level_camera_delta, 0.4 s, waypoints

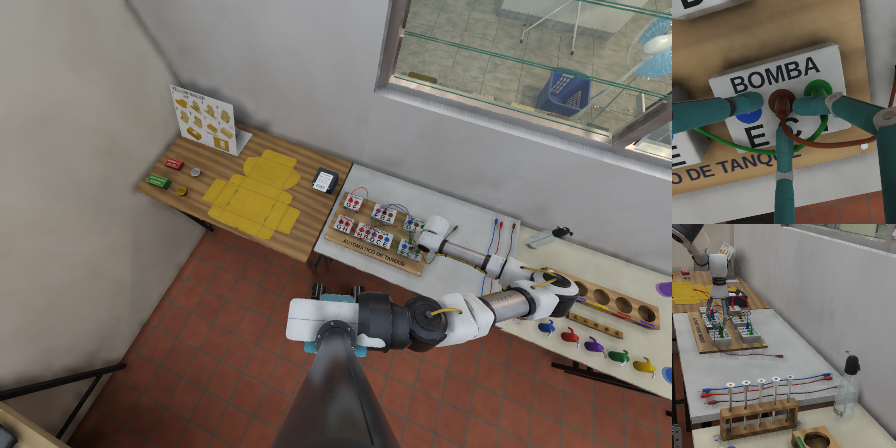R 379 1126 308, 1 100 0, 38 0 -93, 24, tips 0 -26 200, 14 7 199, -12 8 199. Base. Camera 1207, -1 93 36, 100 1 0

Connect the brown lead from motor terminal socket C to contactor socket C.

R500493500500500500506t500490500i500500500m500501500
